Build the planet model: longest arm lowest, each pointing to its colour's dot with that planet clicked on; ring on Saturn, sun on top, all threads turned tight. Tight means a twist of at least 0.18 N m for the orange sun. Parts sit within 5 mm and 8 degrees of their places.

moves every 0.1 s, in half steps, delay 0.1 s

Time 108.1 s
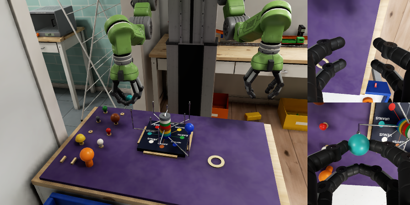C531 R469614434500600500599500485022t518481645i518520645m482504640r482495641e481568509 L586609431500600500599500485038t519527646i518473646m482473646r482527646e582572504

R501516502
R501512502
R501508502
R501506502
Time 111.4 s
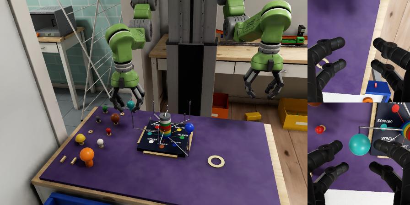C531 R469620435500600500599500485042t519470646i518529647m482525646r482475646e481570510 L586609431500600500599500485038t519527646i518473646m482473646r482527646e582572504

R496462501500498500500m500502500r500498500
R470450497500488500500
R439452491500474500500t500498500i500502500m500503500r500497500
R412476485500460500500t500497500i500503500m500504500r500497500
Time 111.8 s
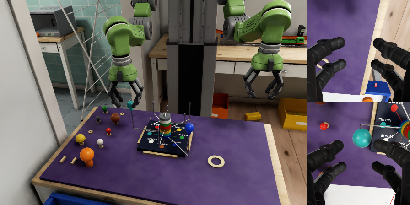C531 R467613434500600500599500489041t519472647i518528647m482528647r482472647e480567509 L586609431500600500599500485038t519527646i518473646m482473646r482527646e582572504

R392506480500450500500m500503500
R385526478500444500500
R387536479501442502500r500499500
R394548481499442502500
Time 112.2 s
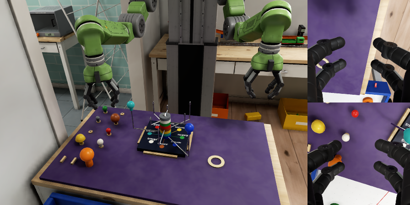C531 R445612430501600500597499524046t519469647i518531647m482531647r482469647e471562501 L586609431500600500599500485038t519527646i518473646m482473646r482527646e582572504

R406562484498446501500
R430572490498458501500
R454574493497468503500
R478562496497480503500
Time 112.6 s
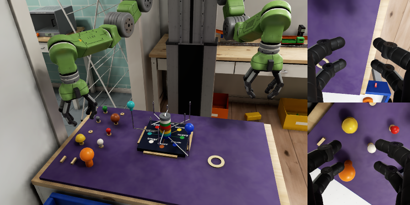C531 R426623426501600501583498556046t519469647i518531647m482531647r482469647e460559494 L586609431500600500599500485038t519527646i518473646m482473646r482527646e582572504

R494542500
R501520502
R502506501
R502500501498498501500
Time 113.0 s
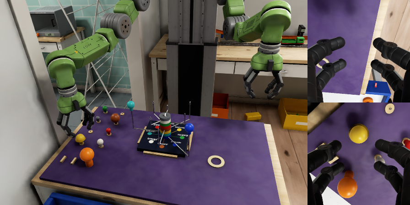C531 R421635425500600501575499566046t519469647i518531647m482531647r482469647e458559492 L586609431500600500599500485038t519527646i518473646m482473646r482527646e582572504

hold
R501498502500500500500
hold
hold
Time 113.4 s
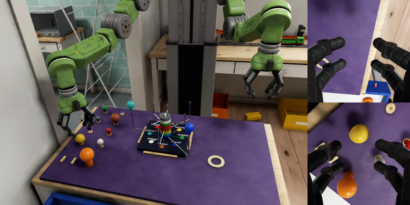C531 R422635425500600500575500566046t519469647i518531647m482531647r482469647e458560492 L586609431500600500599500485038t519527646i518473646m482473646r482527646e582572504

hold
hold
hold
R503498503
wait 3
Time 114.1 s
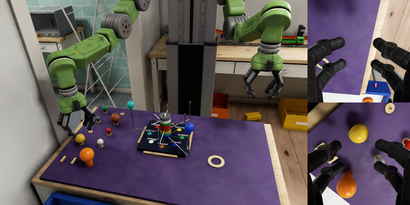C531 R422635426500600500575500566046t519469647i518531647m482531647r482469647e458560492 L586609431500600500599500485038t519527646i518473646m482473646r482527646e582572504

R501524502
R501548502
R501550502
R500540500t500503500i500497500m500497500r500503500
